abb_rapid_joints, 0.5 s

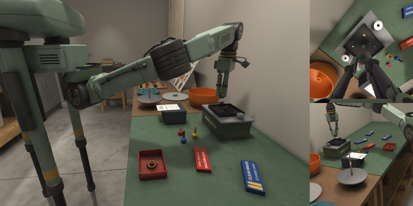R joints 36 110 -83 74 -71 102 86, 800 37 181, -1 0 -100, -71 -71 1, 19. Torso joints 616. Base. Camera 431 -610 382, 9 93 -35, 99 -10 -2
MoveAbsJ [36.2,110.2,-83.0,74.5,-71.3,102.1,86.4], vmax, fine, tool0;
g_MoveTo 19.5;
Set_torso [615.9];
Set_base [0.0,0.0,0.0];

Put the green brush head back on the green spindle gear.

MoveAbsJ [29.6,109.7,-85.8,63.1,-74.0,102.4,80.9], vmax, fine, tool0;
g_MoveTo 0.4;
Set_base [-0.1,0.0,0.0];
